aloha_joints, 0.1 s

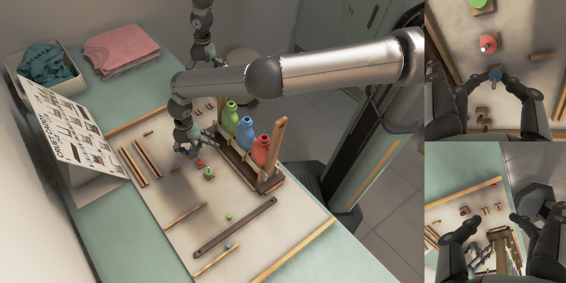R joints 97 32 -118 94 -65 4 -45, 550 -196 155, 1 1 -100, -96 -28 -1, 51, tips 0 -35 145, 23 100 132, 0 34 147, -23 102 129. L joints 81 0 -126 46 -58 22 -20, 612 72 40, -8 -2 -100, 96 28 -8, 18, tips 0 19 144, 23 -95 136, 0 -17 146, -23 -93 137. Torso joints 843. Base. Camera 569 719 949, -3 -60 -80, -100 7 -1
[1.420, -0.004, -2.205, 0.804, -1.012, 0.377, -0.342, 0.14, 0.000, 0.019, 0.144, 0.023, -0.095, 0.136, 0.000, -0.017, 0.146, -0.023, -0.093, 0.137, 1.701, 0.561, -2.067, 1.635, -1.126, 0.076, -0.785, 0.40, 0.000, -0.035, 0.145, 0.023, 0.100, 0.132, 0.000, 0.034, 0.147, -0.023, 0.102, 0.129, 0.843, 0.000, 0.000, 0.000]

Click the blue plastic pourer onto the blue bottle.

[1.439, 0.011, -2.192, 0.839, -1.024, 0.368, -0.334, 0.03, 0.000, 0.010, 0.141, 0.023, -0.089, 0.140, 0.000, 0.001, 0.139, -0.023, -0.088, 0.140, 1.701, 0.562, -2.067, 1.636, -1.126, 0.076, -0.784, 0.41, 0.000, -0.035, 0.145, 0.023, 0.103, 0.128, 0.000, 0.034, 0.147, -0.023, 0.103, 0.129, 0.843, 0.000, 0.000, 0.000]
